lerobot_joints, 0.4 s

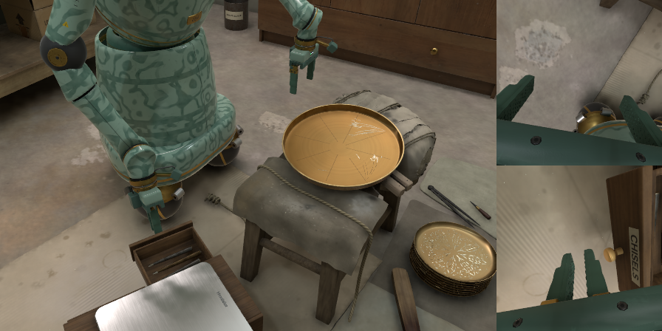R joints 4 22 -30 62 -21 -28 5, 242 -323 161, 27 -14 -95, 85 -42 30, 15. L joints 6 39 -23 112 50 -88 58, 346 295 349, 0 0 -100, 0 -100 0, 110. Torso joints 25. Camera 874 -867 991, -42 67 -61, 84 54 0
{"right_j1.pos": 3.8, "right_j2.pos": 22.0, "right_j3.pos": -30.3, "right_j4.pos": 61.5, "right_j5.pos": -20.6, "right_j6.pos": -27.9, "right_j7.pos": 5.2, "right_grip.pos": 13, "left_j1.pos": 6.3, "left_j2.pos": 39.4, "left_j3.pos": -23.3, "left_j4.pos": 111.6, "left_j5.pos": 49.6, "left_j6.pos": -87.8, "left_j7.pos": 58.4, "left_grip.pos": 100, "t1.pos": 24.9}

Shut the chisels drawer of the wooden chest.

{"right_j1.pos": 5.7, "right_j2.pos": 23.2, "right_j3.pos": -31.6, "right_j4.pos": 61.6, "right_j5.pos": -16.8, "right_j6.pos": -28.6, "right_j7.pos": 3.5, "right_grip.pos": 13, "left_j1.pos": 6.3, "left_j2.pos": 39.4, "left_j3.pos": -23.3, "left_j4.pos": 111.6, "left_j5.pos": 49.6, "left_j6.pos": -87.7, "left_j7.pos": 58.4, "left_grip.pos": 100, "t1.pos": 24.9}
